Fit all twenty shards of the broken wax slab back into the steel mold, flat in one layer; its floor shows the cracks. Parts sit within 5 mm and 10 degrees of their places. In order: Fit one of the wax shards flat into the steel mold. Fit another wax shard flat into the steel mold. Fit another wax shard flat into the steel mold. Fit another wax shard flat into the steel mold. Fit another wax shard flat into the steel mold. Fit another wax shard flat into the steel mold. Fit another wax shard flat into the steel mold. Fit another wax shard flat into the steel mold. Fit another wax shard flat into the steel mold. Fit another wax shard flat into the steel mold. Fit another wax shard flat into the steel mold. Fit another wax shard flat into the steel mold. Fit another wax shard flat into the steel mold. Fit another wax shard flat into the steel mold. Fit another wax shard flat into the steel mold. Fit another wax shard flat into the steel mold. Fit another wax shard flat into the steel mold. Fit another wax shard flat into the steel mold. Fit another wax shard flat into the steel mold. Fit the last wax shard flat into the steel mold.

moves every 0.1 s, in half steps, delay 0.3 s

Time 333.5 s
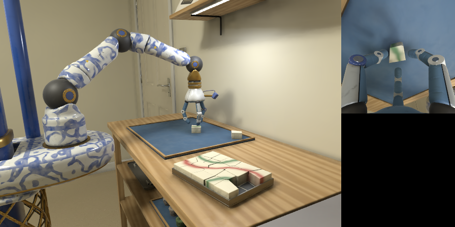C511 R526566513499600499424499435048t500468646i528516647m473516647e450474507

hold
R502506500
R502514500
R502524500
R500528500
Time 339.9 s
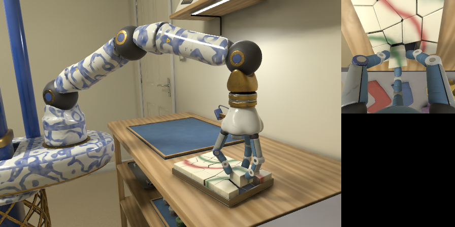C511 R538564379499600503599501488037t500472646i523513646m477512646e473485424

R498518498508500504500
R500514500
R500508500502500502500
hold
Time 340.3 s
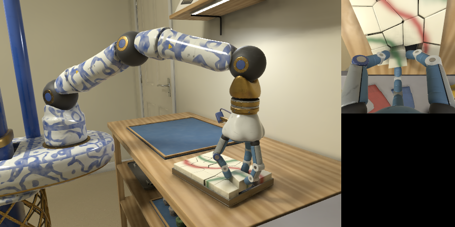C511 R537567379497600507599504488037t500472646i523513646m477512646e474489422

hold
Rt500504499i496497498m504499499
Rt500501500i499499500m501500500
Rt500499500i501500500m499500500
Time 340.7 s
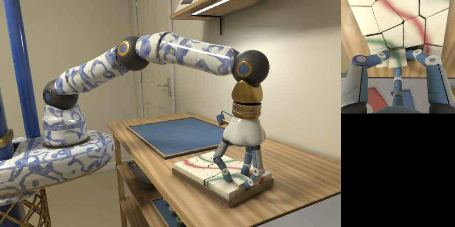C511 R537569379496600508599505488037t500472646i523513646m477512646e475493420

Rt500499500i501501500m499500500
Rt500498500i501501500m498501500
Rt500498500i502501500m498501500
Rt500498500i503502500m496502500
